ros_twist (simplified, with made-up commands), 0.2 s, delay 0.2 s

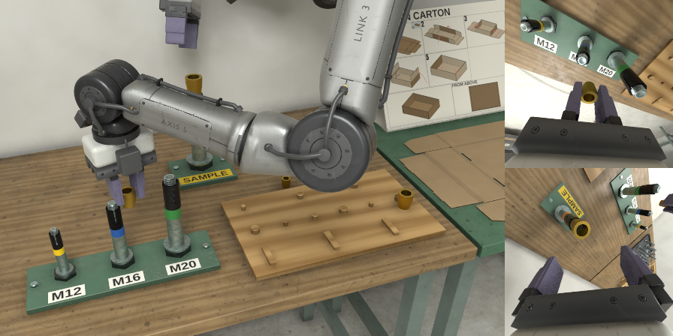R 481 -1 301, -8 41 -91, -25 87 41, 94. L 388 363 185, 0 0 -100, -56 -83 0, 24. Base. Camera -68 915 672, 33 -77 -55, -92 -39 -1

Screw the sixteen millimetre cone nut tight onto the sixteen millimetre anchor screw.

right_twist: {linear: {x: 0.000, y: 0.000, z: 0.000}, angular: {x: 0.00, y: 0.00, z: 0.00}}
right_gripper: {position: 0.094}
left_twist: {linear: {x: 0.032, y: -0.003, z: -0.024}, angular: {x: 0.00, y: 0.00, z: 0.00}}
left_gripper: {position: 0.014}
cmd_vel: {linear: {x: 0.000, y: 0.000}, angular: {z: 0.00}}
